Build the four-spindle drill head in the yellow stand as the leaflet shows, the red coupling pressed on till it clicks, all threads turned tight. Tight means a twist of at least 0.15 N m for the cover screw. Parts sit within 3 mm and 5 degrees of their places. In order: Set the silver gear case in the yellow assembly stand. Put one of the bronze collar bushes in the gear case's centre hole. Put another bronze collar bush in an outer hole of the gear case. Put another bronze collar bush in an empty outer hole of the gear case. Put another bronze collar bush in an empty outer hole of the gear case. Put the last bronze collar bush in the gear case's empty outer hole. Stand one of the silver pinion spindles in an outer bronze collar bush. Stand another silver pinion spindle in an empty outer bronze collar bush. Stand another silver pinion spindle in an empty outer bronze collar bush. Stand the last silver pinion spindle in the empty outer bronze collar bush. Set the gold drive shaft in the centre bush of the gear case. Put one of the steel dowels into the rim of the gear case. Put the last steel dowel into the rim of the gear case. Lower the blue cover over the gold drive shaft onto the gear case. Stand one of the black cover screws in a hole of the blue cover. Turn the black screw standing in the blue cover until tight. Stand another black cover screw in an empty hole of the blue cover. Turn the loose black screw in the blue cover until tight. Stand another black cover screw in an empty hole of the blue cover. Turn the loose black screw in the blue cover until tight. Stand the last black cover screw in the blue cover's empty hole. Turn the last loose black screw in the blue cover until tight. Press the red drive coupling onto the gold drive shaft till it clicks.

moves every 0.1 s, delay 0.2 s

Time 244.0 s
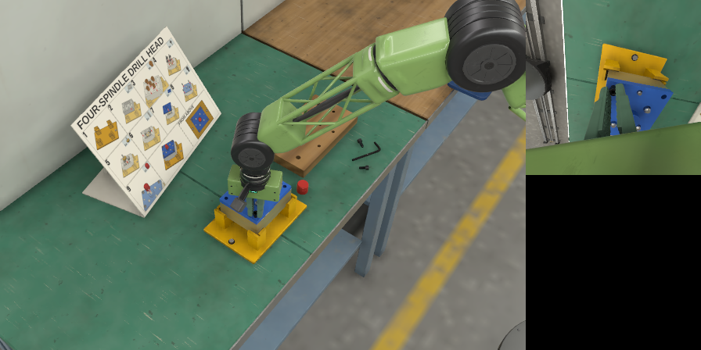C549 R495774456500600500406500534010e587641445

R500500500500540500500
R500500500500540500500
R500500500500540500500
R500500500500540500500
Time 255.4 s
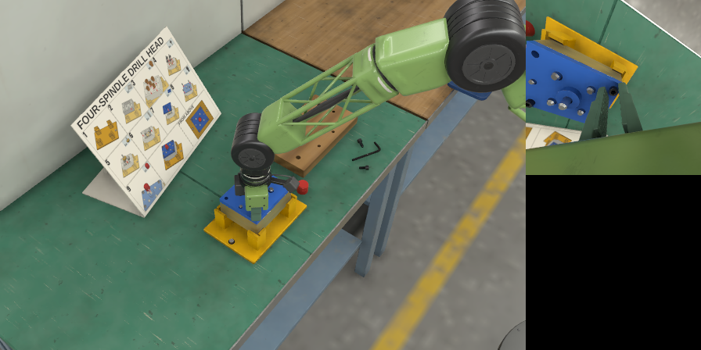C549 R495774456500600500507500400018e587642445

R500500500500461500500
R500500500500461500500
R500500500500461500500
R500500500500461500500
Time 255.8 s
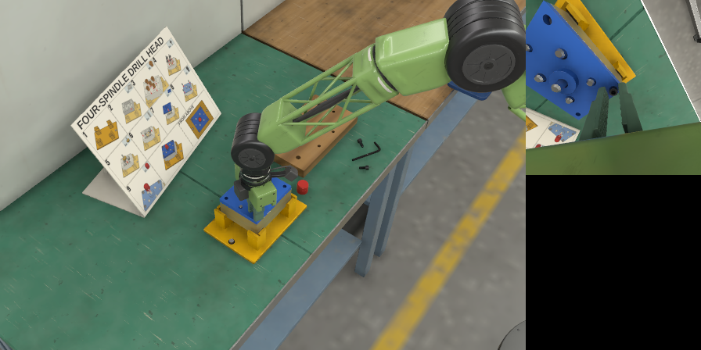C549 R495774456500600500559500419018e587642445

R500500500500461500500
R500500500500461500500
R500500500500461500500
R500500500500460500500
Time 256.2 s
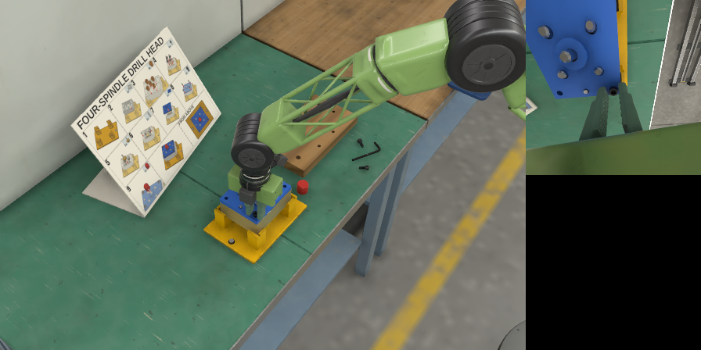C549 R495774456500600500594500467018e587642445

R500500500500460500500
R500500500500461500500
R500500500500461500500
R500500500500461500500
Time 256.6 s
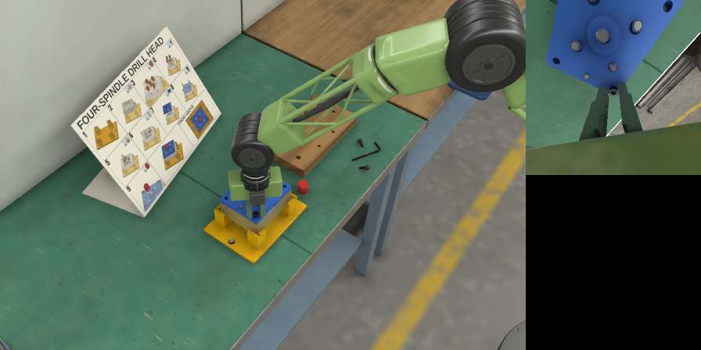C549 R495774456500600500598500519018e587642445

R500500500500461500500
R500500500500461500500
R500500500500461500500
R500500500500461500500
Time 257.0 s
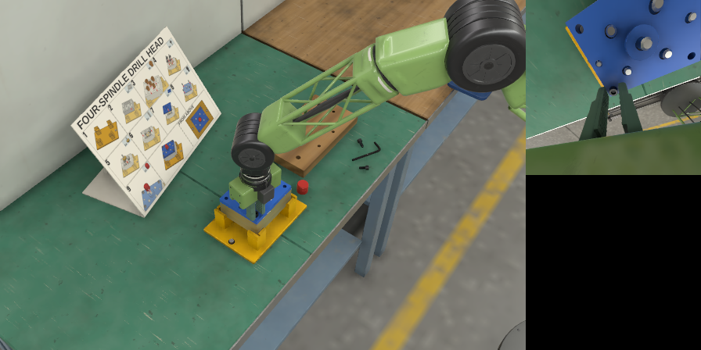C549 R495774456500600500564500577018e587641445

R500500500500461500500
R500500500500461500500
R500500500500461500500
R500500500500460500500
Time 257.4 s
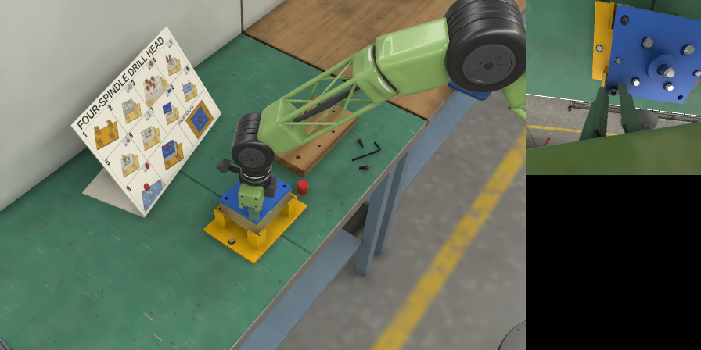C549 R495774456500600500510500600018e587641445

R500500500500460500500
R500500500500461500500
R500500500500461500500
R500500500500461500500
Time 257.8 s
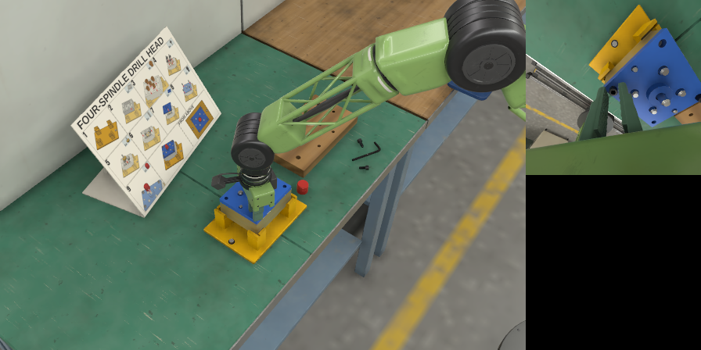C549 R495774456500600500458500591018e587642445

R500500500500461500500
R500500500500461500500
R500500500500461500500
R500500500500461500500
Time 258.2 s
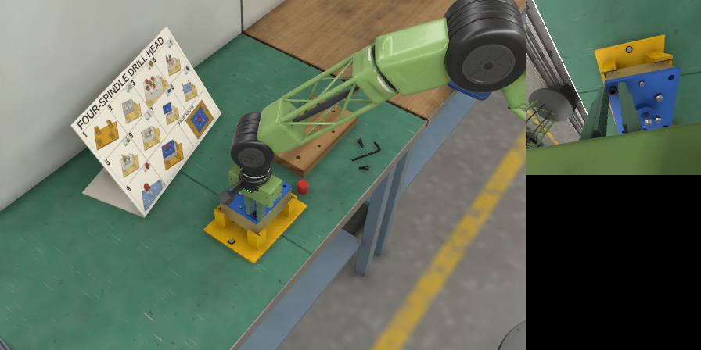C549 R495774456500600500410500544018e587642445

R500500500500461500500
R500500500500461500500
R500500500500461500500
R500500500500460500500
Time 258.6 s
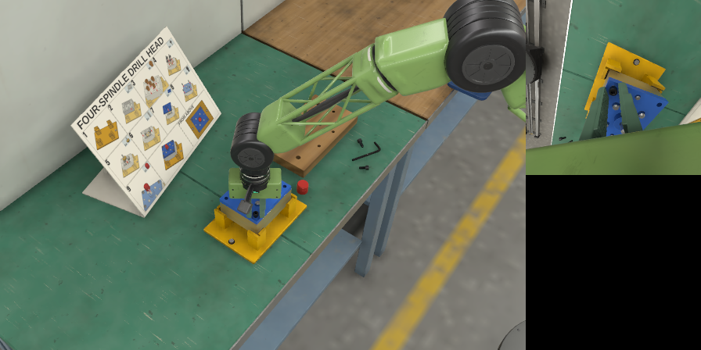C549 R495774457500600500401500485018e587642445

R500500500500462500482
R500500500500476500500
hold
hold
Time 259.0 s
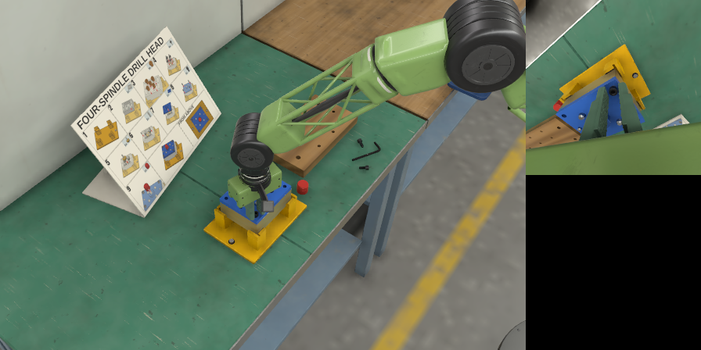C549 R495774457501600500421500439011e587642445

hold
hold
hold
hold
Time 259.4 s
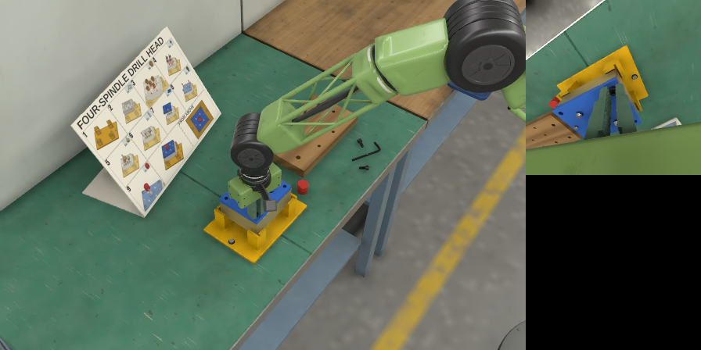C549 R495774457501600500421500438010e587642445

R500500500500516500500
R500500499500533500500
R500500500500539500500
R500500500500539500500
R500500500500539500500
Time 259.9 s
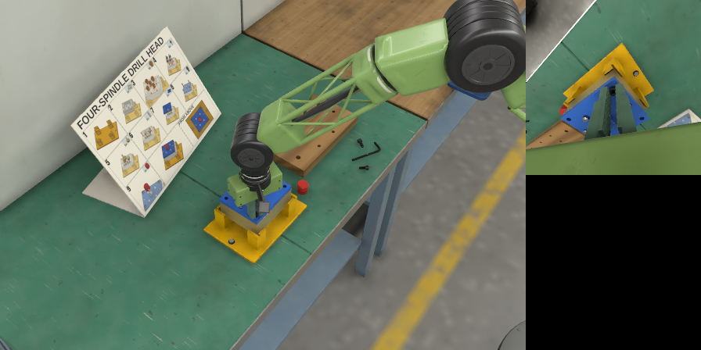C549 R495774457500600500409500459010e587642445

R500500499500539500500
R500500500500539500500
R500500500500540500500
R500500500501540500500
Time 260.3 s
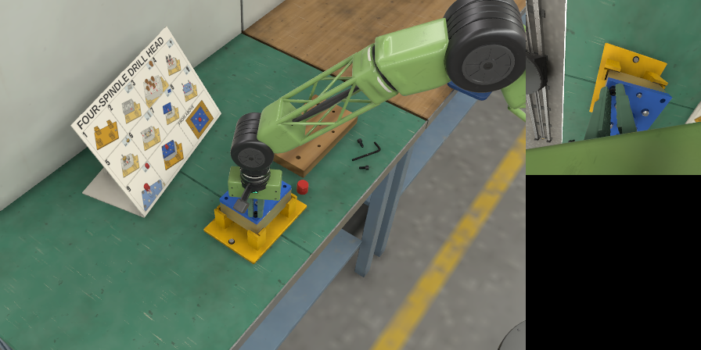C549 R495774457500600500402500518010e587642445

R500500499501539500500
R499500499500539500500
R499500500500539500500
R499500500500539500500
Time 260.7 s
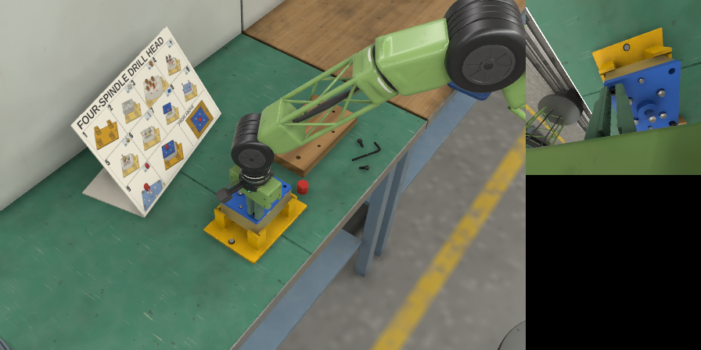C549 R495774457500600500435500576010e587642445

R499500500500539500500
R499500500500539500500
R499500500500539500500
R499500500500540500500
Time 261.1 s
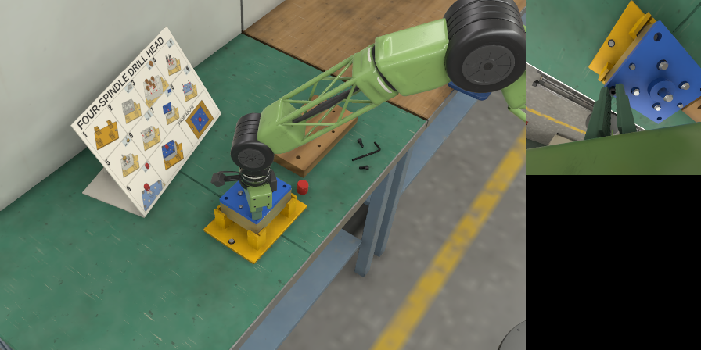C549 R495774456500600500490500600010e587642445

R499500500500540500500
R499500500500539500500
R499500500500539500500
R499500500500539500500
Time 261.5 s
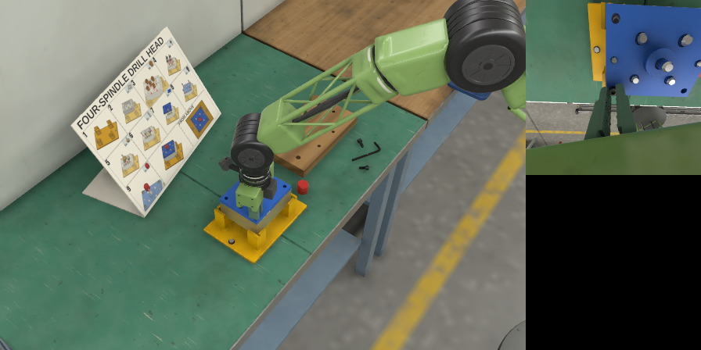C549 R495774456500600500549500587010e587642445

R499500500500539500500
R499500500500539500500
R500500500500539500500
R500500500500539500500
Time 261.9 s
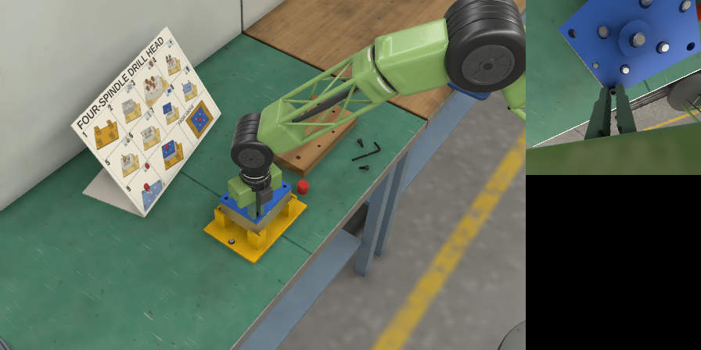C549 R495774456500600500590500544010e587642445

R500500500500540500500
R500500500500540500500
R500500500500539500500
R500500500500539500500
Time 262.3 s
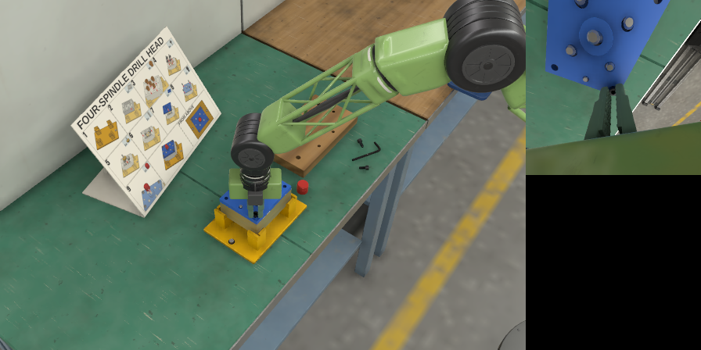C549 R495774456500600500599500485010e587642445

R500500500500539500500
R500500500500539500500
R500500500500539500500
R500500500500539500500
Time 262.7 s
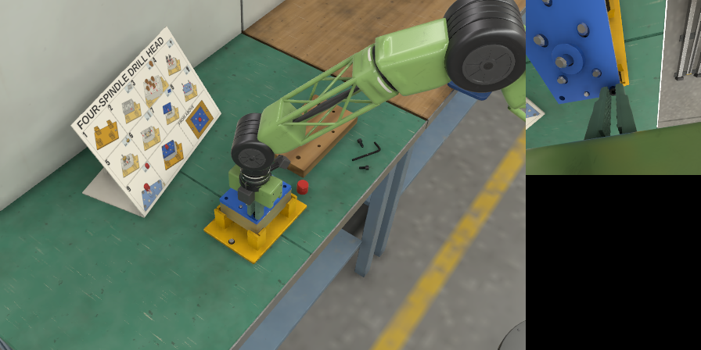C549 R495774456500600500573500432010e587642445

R500500500500539500500
R500500500500538499510
R500500500500524499508
R500500500500509500500
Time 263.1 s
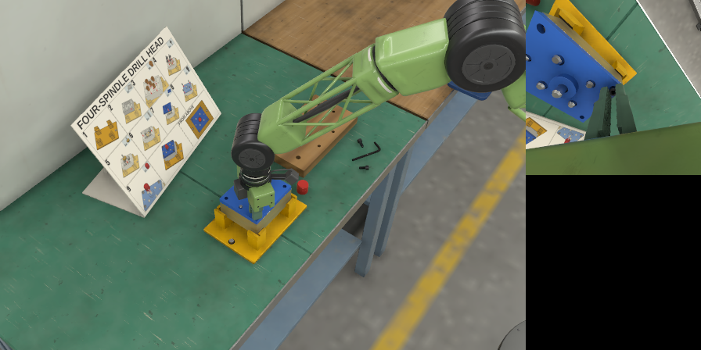C549 R495774456500600500522500402010e587642445

hold
hold
hold
hold
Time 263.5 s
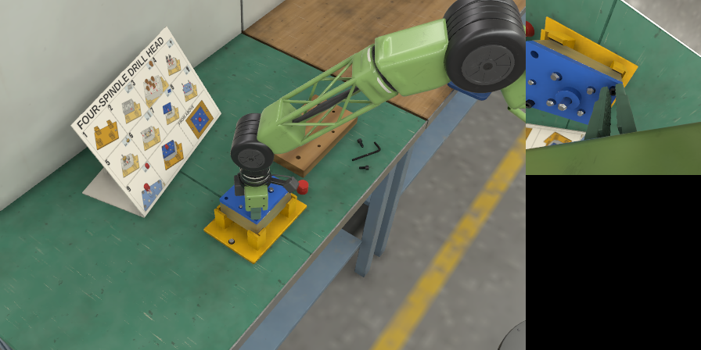C549 R495774456500600500507500400011e587642445

hold
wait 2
R500500500500483500500
R500500500500466500500
R500500500500461500500
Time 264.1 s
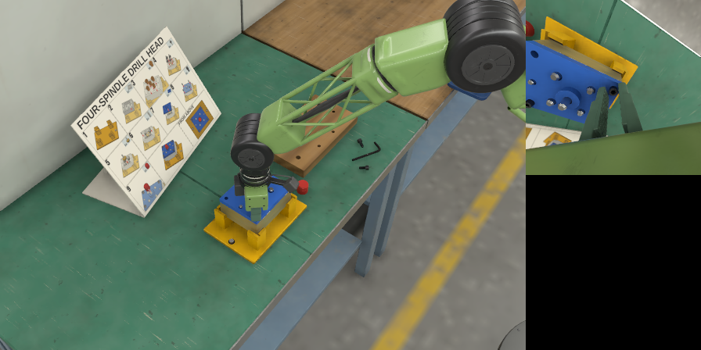C549 R495774456500600500511500401018e587642445

R500500500500461500500
R500500500500461500500
R500500500500461500500
R500500500500460500500
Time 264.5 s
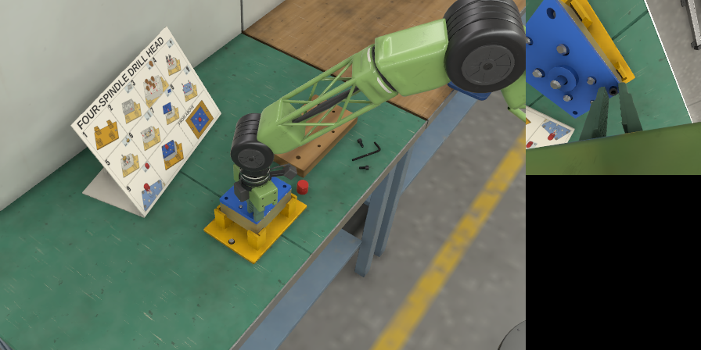C549 R495774456500600500565500424018e587642445

R500500500500460500500
R500500500500461500500
R500500500500461500500
R500500500500461500500
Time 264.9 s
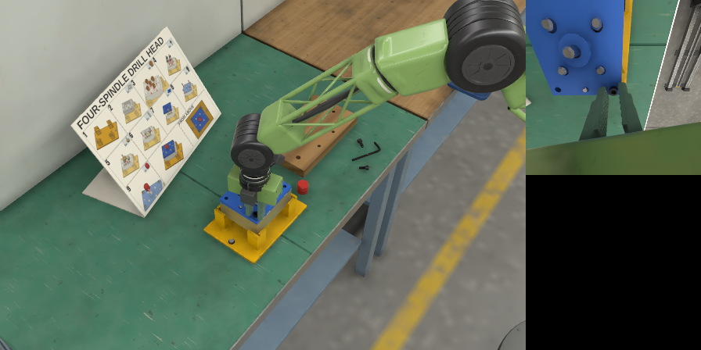C549 R495774456500600500597500474018e587642445

R500500500500461500500
R500500500500461500500
R500500500500461500500
R500500500500461500500
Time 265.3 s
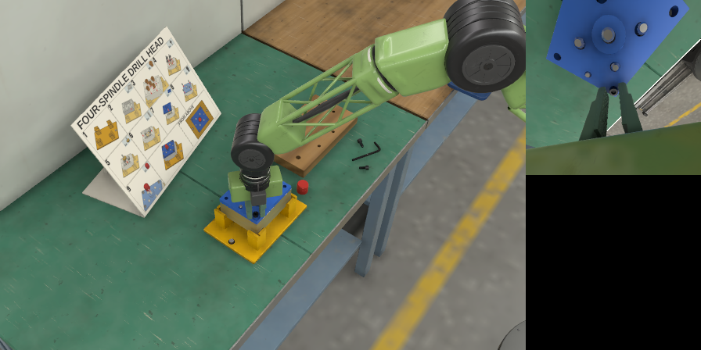C549 R495774456500600500594500534018e587642445

R500500500500461500500
R500500500500461500500
R500500500500461500500
R500500500500460500500
